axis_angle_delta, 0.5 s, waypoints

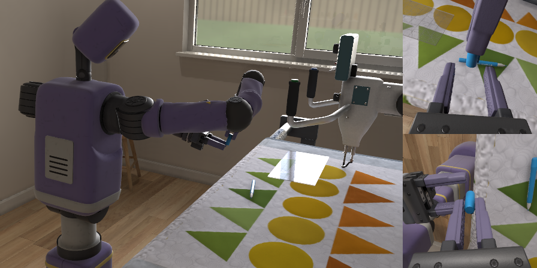R 346 -306 1069, 0 30 -95, 16 -94 -30, 12. L 340 -281 1033, 17 -94 -29, -98 -20 8, 34. Camera -827 -713 1437, 88 38 -29, 41 -91 5

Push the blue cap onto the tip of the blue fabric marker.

right position: 0.0 0.0 0.0; rotation: -0.86 -0.48 -0.17 0.4; gripper: 0.0
left position: -0.1 0.1 0.0; rotation: 0.43 0.41 0.80 0.6
